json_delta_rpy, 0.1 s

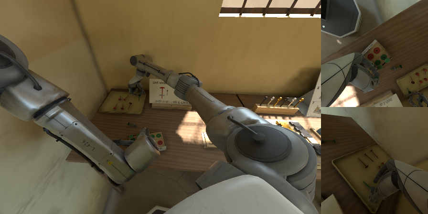R 771 -305 868, -11 -15 -98, 36 91 -18, 5, tips 17 36 122, 18 66 123, 7 47 79, -10 43 71. L 442 -178 918, 84 -51 -21, 18 -11 98, 0, tips 17 -43 132, 27 -61 135, 4 -49 131, -11 -46 60. Base. Head -34 43. Camera 125 -49 1387, 60 -41 -69, -57 -82 0

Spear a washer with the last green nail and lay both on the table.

{"right": {"position": {"x": 0.8, "y": -1.1, "z": -0.2}}, "left": {"thumb": {"thumb_x": -2.3, "thumb_y": 1.5, "thumb_z": 0.9}, "index": {"index_x": -0.4, "index_y": 2.1, "index_z": -0.3}, "middle": {"middle_x": 0.2, "middle_y": -1.6, "middle_z": 1.1}}}
